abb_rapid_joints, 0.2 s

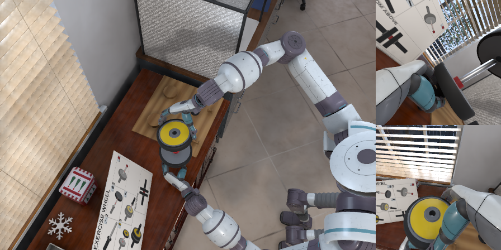R joints 150 46 -102 98 87 -63 86, 845 -122 303, 0 48 -87, 93 -33 -18, 119, tips 21 -23 146, 30 144 143, 6 138 150. L joints 62 14 -26 94 68 -28 51, 850 -83 76, 10 -99 1, -99 -10 1, 27, tips 23 -34 153, 31 -81 154, 7 -82 154. Torso joints 284. Base. Camera 710 510 1599, 7 -46 -89, -98 -18 2
T_ROB_R: MoveAbsJ [150.2,45.9,-101.8,98.3,86.7,-63.5,86.5], vmax, fine, tool0;
T_ROB_R: g_MoveTo 119.0;
T_ROB_R: Set_thumb [21.1,-22.7,146.2];
T_ROB_R: Set_index [30.0,144.0,143.1];
T_ROB_R: Set_middle [5.9,137.7,150.3];
T_ROB_L: MoveAbsJ [62.1,14.3,-26.4,94.3,68.3,-27.6,50.8], vmax, fine, tool0;
T_ROB_L: g_MoveTo 27.0;
T_ROB_L: Set_thumb [22.6,-33.8,153.3];
T_ROB_L: Set_index [30.7,-80.7,154.4];
T_ROB_L: Set_middle [7.1,-81.6,154.0];
Set_torso [284.2];
Set_base [0.0,0.0,0.0];

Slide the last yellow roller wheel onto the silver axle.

T_ROB_R: MoveAbsJ [148.7,47.0,-101.3,99.0,86.0,-61.0,87.2], vmax, fine, tool0;
T_ROB_R: Set_thumb [21.0,11.2,153.2];
T_ROB_R: Set_index [29.0,124.3,149.5];
T_ROB_R: Set_middle [7.2,122.6,153.2];
T_ROB_L: MoveAbsJ [62.1,14.3,-26.3,94.3,68.3,-27.6,51.0], vmax, fine, tool0;
T_ROB_L: g_MoveTo 12.5;
T_ROB_L: Set_thumb [28.3,-72.0,138.2];
T_ROB_L: Set_index [29.4,-54.1,143.6];
T_ROB_L: Set_middle [6.4,-70.0,150.0];
